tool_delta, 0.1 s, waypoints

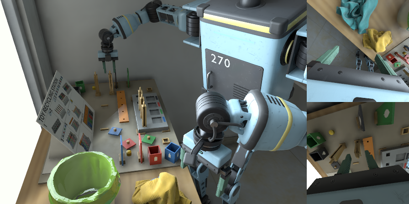R -257 603 1295, 0 100 0, 99 0 17, 42. L 129 503 424, 0 100 0, -65 0 76, 110. Base. Camera 771, 0 54 84, 100 -1 0

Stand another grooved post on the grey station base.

R500500546500500500500 L500500500 B501500500
